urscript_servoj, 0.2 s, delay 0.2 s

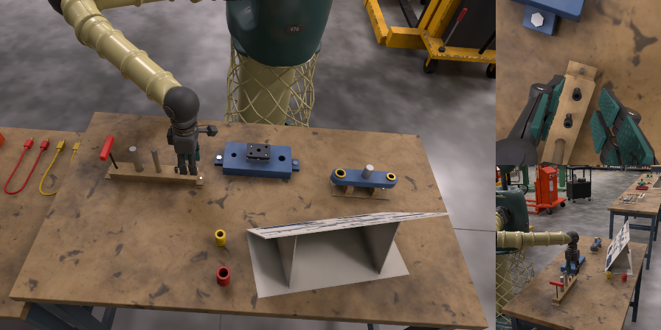R joints 107 68 65 112 93 79 -37, 663 -396 945, 0 0 -100, 98 -18 0, 44. Torso joints 665. Camera 1292 -349 1744, -60 12 -79, 13 99 6
servoj([1.8675, 1.1848, 1.1387, 1.9622, 1.6146, 1.3796, -0.6451])
rq_move(155)
set_torso([0.665])

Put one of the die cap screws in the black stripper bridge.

servoj([1.8571, 1.1848, 1.1317, 1.9677, 1.5947, 1.3680, -0.6367])
rq_move(187)
